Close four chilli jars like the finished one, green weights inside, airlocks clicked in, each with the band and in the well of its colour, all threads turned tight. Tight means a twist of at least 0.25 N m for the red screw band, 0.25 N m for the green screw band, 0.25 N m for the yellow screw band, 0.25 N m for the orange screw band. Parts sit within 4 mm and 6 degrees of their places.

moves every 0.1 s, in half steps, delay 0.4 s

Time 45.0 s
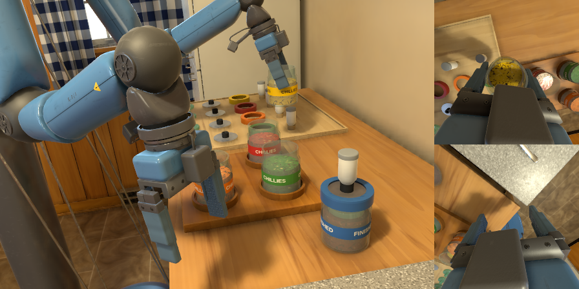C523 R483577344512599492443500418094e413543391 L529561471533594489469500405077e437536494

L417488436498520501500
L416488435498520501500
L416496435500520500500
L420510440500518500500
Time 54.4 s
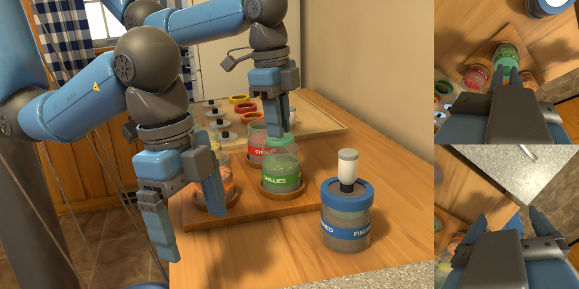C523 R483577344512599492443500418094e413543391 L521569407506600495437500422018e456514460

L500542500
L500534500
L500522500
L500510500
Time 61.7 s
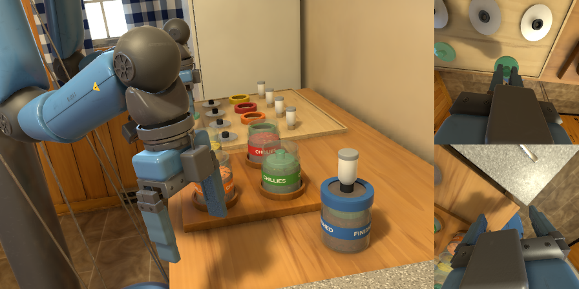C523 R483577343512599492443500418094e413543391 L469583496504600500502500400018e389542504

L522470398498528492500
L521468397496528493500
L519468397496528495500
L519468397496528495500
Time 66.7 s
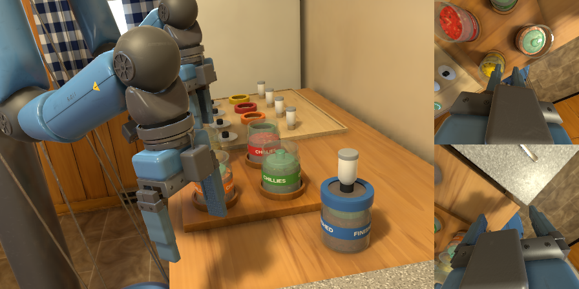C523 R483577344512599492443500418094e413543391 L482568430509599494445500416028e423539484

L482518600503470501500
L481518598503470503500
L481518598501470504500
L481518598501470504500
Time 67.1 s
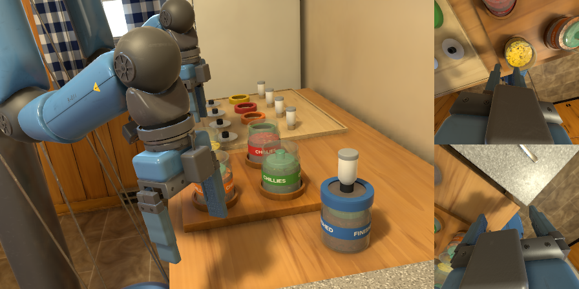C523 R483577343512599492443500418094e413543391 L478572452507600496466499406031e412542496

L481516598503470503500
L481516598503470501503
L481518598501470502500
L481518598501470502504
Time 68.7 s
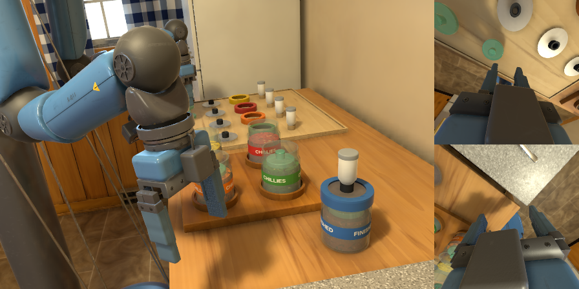C523 R483577344512599492443500418094e413543391 L461588539500600499555499417038e395542497

hold
hold
hold
hold
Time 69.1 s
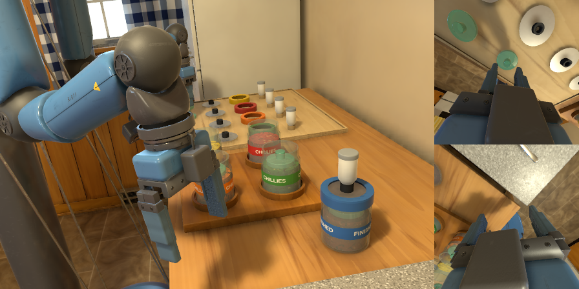C523 R483577344512599492443500418094e413543391 L461591545500600499560499420038e397543497

hold
L502502499
hold
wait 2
L503516501
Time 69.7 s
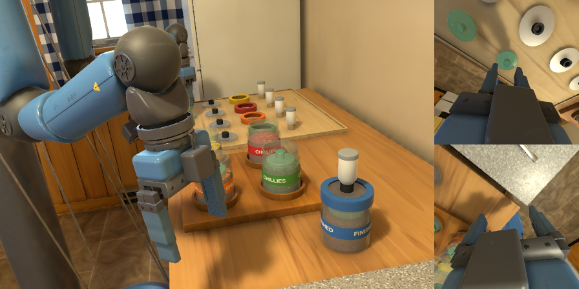C523 R483577344512599492443500418094e413543391 L461591545500600500560500420038e397543497

L503532501
L503536501
L500532500
L500518500
L500506500
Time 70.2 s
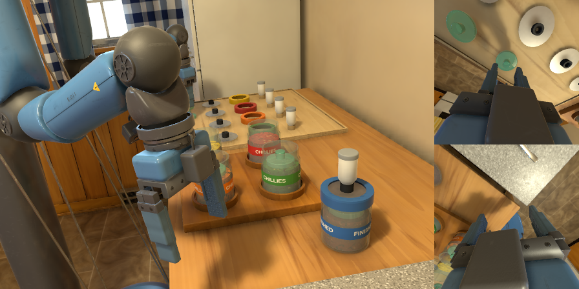C523 R483577343512599492443500418094e413543391 L461594545500600500560500420038e398543498

hold
L500498500500502500471
hold
L500500500
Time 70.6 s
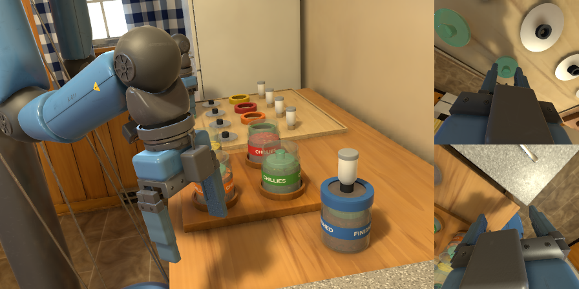C523 R483577344512599492443500418094e413543391 L462599545500600500560500420038e398543497

hold
hold
hold
hold
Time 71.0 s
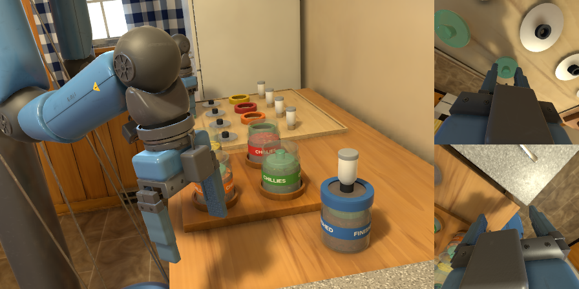C523 R483577344512599492443500418094e413543391 L462599545500600500559500419038e398543497

hold
hold
hold
L499496498
L505480488500502500500
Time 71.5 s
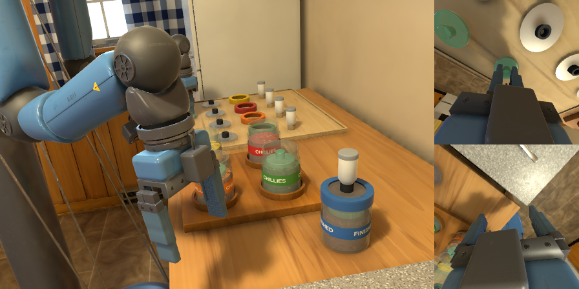C523 R483577343512599492443500418094e413543391 L462599545500600500559500419018e398543497

L513462475500508500500
L526454452502516499500
L539456431501522497500
L545464418499526498500
L550470413499528498500
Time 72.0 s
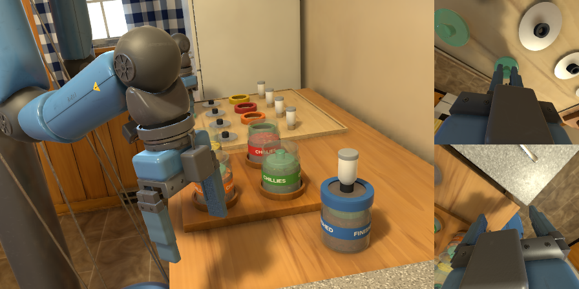C523 R483577344512599492443500418094e413543391 L462596543500600500558500419018e397543498

L550474408501528496500
L550476408501528496500
L549478411499528496500
L549476411499530496500
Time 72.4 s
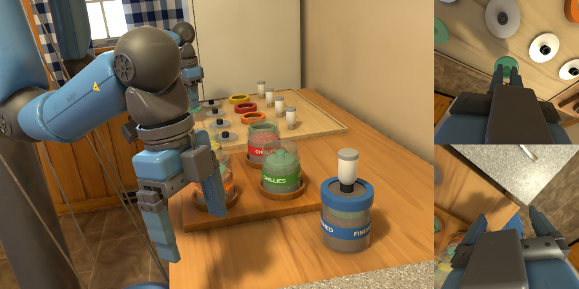C523 R483577343512599492443500418094e413543391 L471588527501600501543501410018e397543500

L551476410499530496500
L550476408499528496500
L550476408499528496500
L550476408499528496500
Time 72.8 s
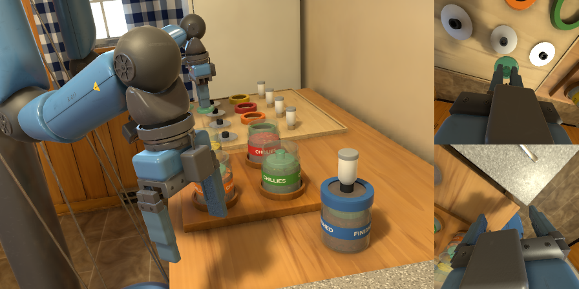C523 R483577344512599492443500418094e413543391 L482582507504600501522500403018e403543502

L551476410499528498500
L551476410499530496500
L550476408499530496500
L548476409499528496500
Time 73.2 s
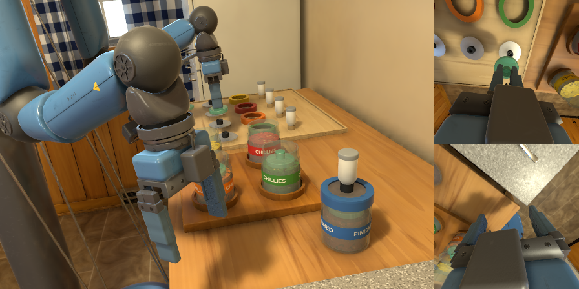C523 R483577344512599492443500418094e413543391 L494577484507600500498500400018e415542500

L548474409497528497500
L547476411497528499500
L545484416502526506500
L537494427504524511500
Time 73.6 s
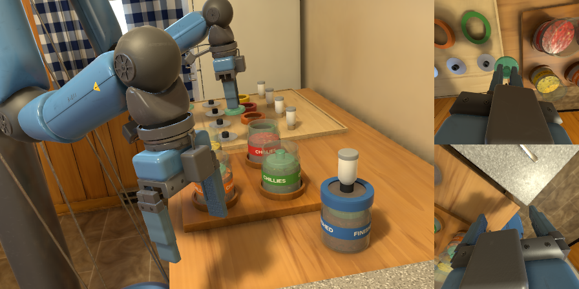C523 R483577344512599492443500418094e413543391 L504572466509600499478501402018e429539492

L524504450504516511500
L511510475505508509500
L501506491
hold
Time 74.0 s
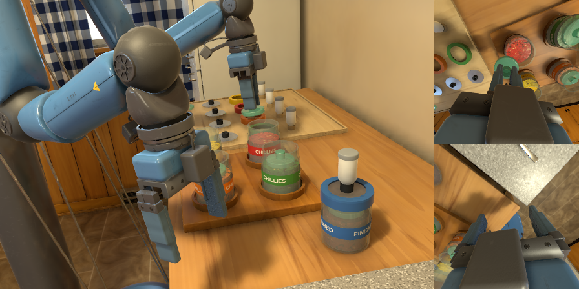C523 R483577344512599492443500418094e413543391 L514568447506600498458500409018e444531482

hold
hold
hold
hold
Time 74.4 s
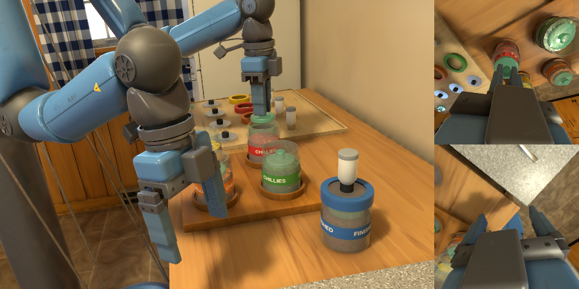C523 R483577343512599492443500418094e413543391 L517570442500600500453500412018e447528479

L502518499
L503538501
L501546502
L498544501
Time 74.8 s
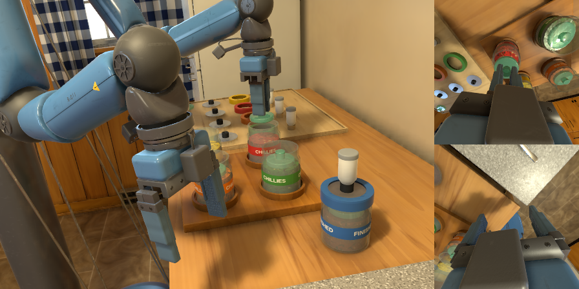C523 R483577343512599492443500418094e413543391 L516570442500600500453500412018e447528479

L498532501
L500520500
L500510500
hold
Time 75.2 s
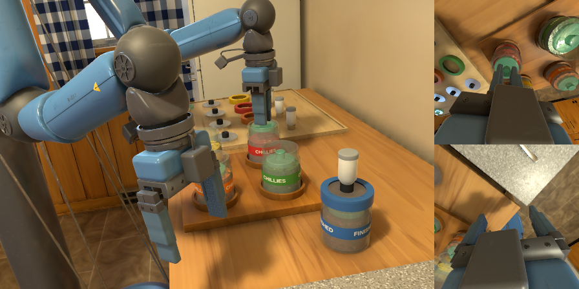C523 R483577343512599492443500418094e413543391 L517578442500600500453500412018e446529479

L500506500501500502500
hold
hold
L500504500
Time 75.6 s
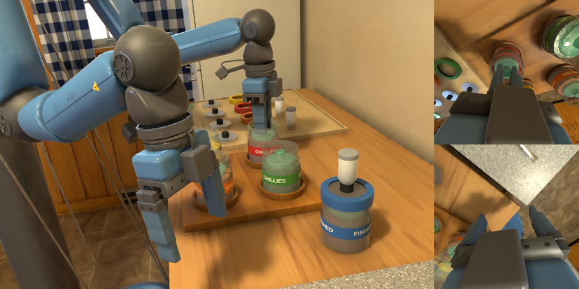C523 R483577344512599492443500418094e413543391 L517581442501600500453500412018e446529480

L500502500500500500510
L500500500500500500507
hold
hold
L498496501
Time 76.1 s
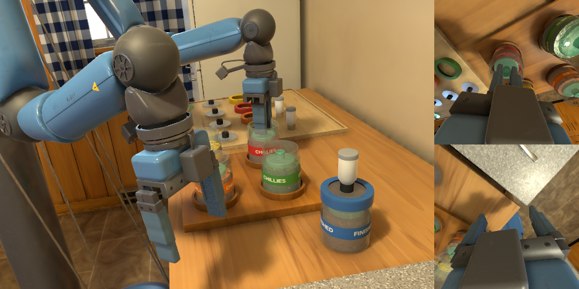C523 R483577344512599492443500418094e413543391 L517581442500600500453500412018e446529480

L498474501
L496454508500498500500
L484448537498488501500
L468458569497478499500
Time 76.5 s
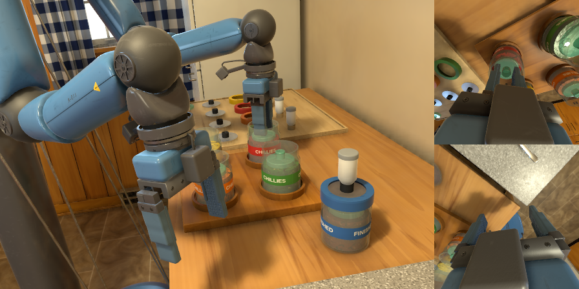C523 R483577343512599492443500418094e413543391 L517581442500600500453500412025e446529480

L459480589499474498500
L455500596499472498503
L454512599499470498500
L454516599501468497504
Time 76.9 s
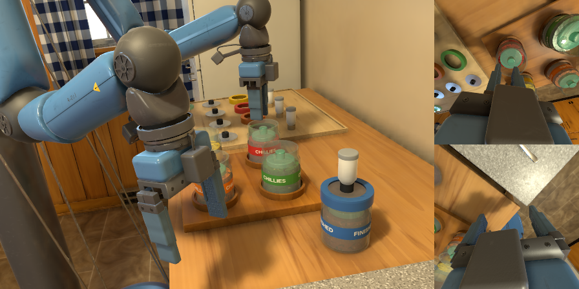C523 R483577343512599492443500418094e413543391 L513571450501600499461499408025e443532484

L457516596501470497500
L457514596501470497500
L455516596501470497500
L455516596501470497500
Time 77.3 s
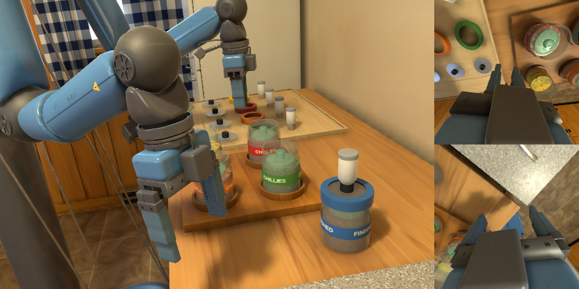C523 R483577344512599492443500418094e413543391 L503573472503600499483499401029e429539494

L456514598501470497500
L458514598501470497504
L457516596502470499500
L457516596502470499505
